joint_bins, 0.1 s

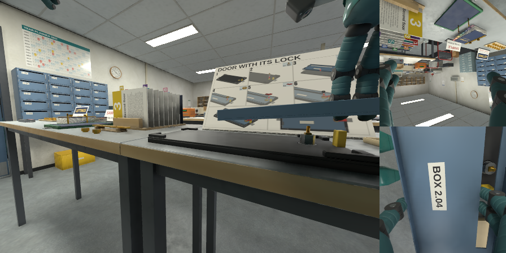R joints 130 50 -71 114 114 -94 89, 376 -23 72, -8 -1 -100, 99 10 -8, 99, tips 0 -59 146, 12 57 147, -12 57 147. L joints 167 34 51 125 88 98 -14, 207 578 335, 65 58 -50, -63 78 8, 126, tips 0 75 145, 12 -74 147, -12 -74 147. Torso joints 355. Base. Camera 166 54 60, 81 58 -9, 58 -81 0

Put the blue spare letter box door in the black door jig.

128 128 128 128 128 128 128 170 128 128 128 128 128 128 128 128 128 128 128 128 128 128 128 128 255 128 128 128 128 128 128 128 128 128 128 128 128 128
